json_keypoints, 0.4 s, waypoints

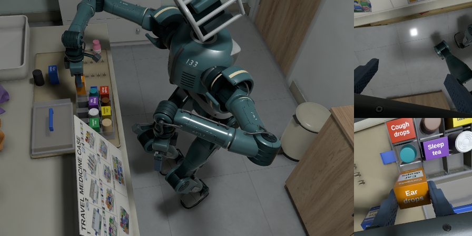R 447 -246 955, -1 0 -100, 42 91 0, 47. L 381 269 1022, 0 0 -100, -72 -69 0, 110. Base. Camera 782 780 2008, -42 -48 -77, -82 57 9
{"right": {"points": [448.0, -245.6, 1074.6, 433.4, -276.1, 954.7, 461.2, -215.3, 954.5]}, "left": {"points": [381.3, 268.3, 1141.6, 334.4, 223.5, 1021.5, 428.1, 313.5, 1021.6]}, "base": [0.0, 0.0, 0.000]}

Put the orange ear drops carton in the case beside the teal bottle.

{"right": {"points": [447.9, -246.0, 1050.7, 434.0, -275.1, 930.8, 460.4, -217.0, 930.7]}, "left": {"points": [381.2, 268.3, 1141.6, 334.2, 223.5, 1021.6, 428.0, 313.5, 1021.6]}}
